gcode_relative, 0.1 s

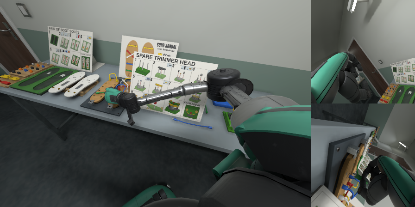R 613 -105 77, 84 -39 -38, 40 91 -5, 0, tips 18 38 107, 19 52 109, 6 45 62, -10 43 56, -22 42 51. L 476 232 586, 76 0 -66, -66 0 -76, 15, tips 17 -25 107, 17 -68 108, 7 -43 75, -10 -40 66, -21 -39 60. Base. Head -30 38. Camera 126 -44 455, 60 -40 -70, -50 -86 6

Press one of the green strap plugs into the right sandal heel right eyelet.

T1 G91 G1 X1.7 Y-2.1 Z-2.6 A0.4 B-0.2 C-0.5 S0.0
T2 G91 G1 X0.0 Y0.0 Z0.0 A0.0 B0.0 C0.0 S15.3
